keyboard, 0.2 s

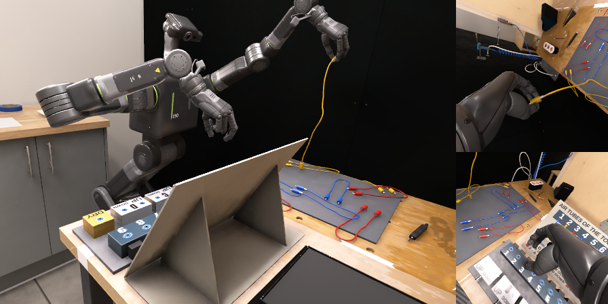R -9 206 778, 8 97 24, 95 0 -31, 34, tips 15 22 124, 23 71 125, 6 71 125, -10 40 67, -21 39 60. L 400 -48 1087, 41 85 34, -63 -1 77, 9, tips 15 -34 124, 24 -57 126, 6 -58 125, -10 -42 56, -22 -42 51. Base. Camera 1292, 3 32 95, 100 -8 0

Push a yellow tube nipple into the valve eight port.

R> w1 L> a7 r22 w1 x9
